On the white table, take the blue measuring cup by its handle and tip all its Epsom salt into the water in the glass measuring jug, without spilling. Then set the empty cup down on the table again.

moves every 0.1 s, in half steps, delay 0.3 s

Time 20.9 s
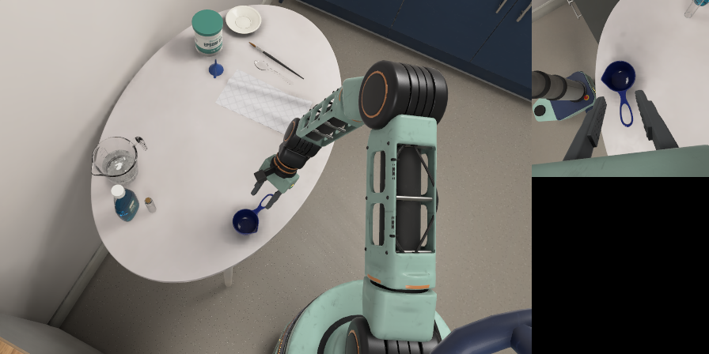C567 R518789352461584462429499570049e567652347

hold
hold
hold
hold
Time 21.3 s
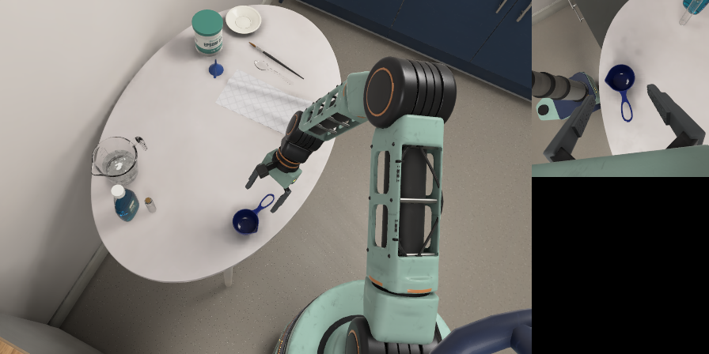C567 R519784352461584462429499570080e567647345

hold
hold
hold
hold
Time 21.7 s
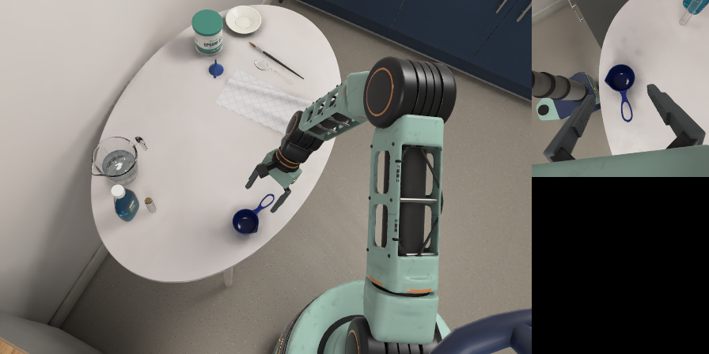C567 R519784352461584462429499570080e567647345

hold
hold
hold
hold
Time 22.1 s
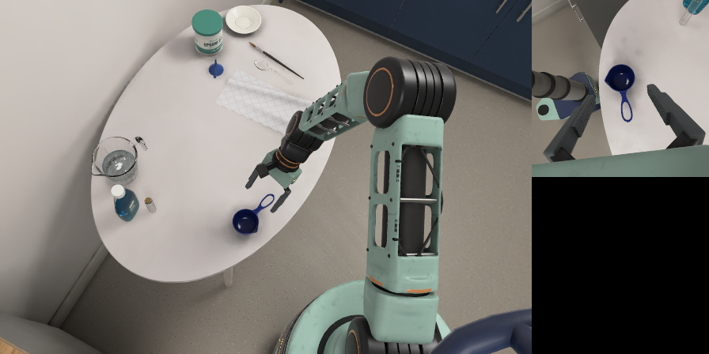C567 R519784352461584462429499570080e567647345

hold
hold
hold
hold
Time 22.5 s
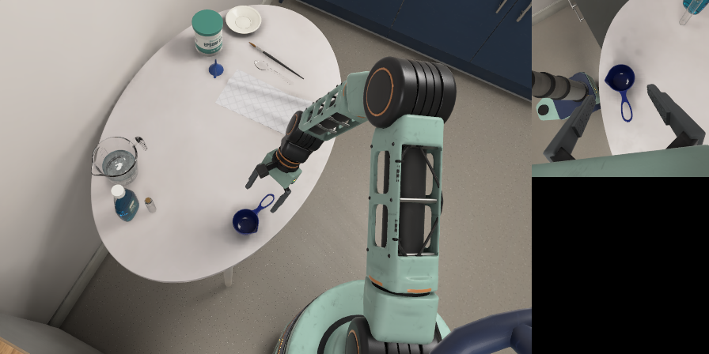C567 R519784352461584462429499570080e567647345

hold
hold
hold
hold
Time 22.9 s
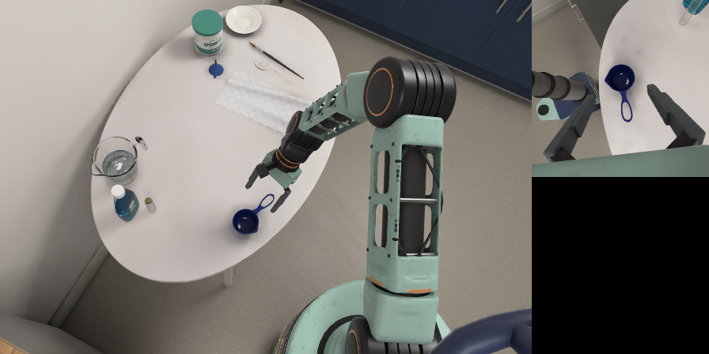C567 R519784352461584462429499570080e567647345

hold
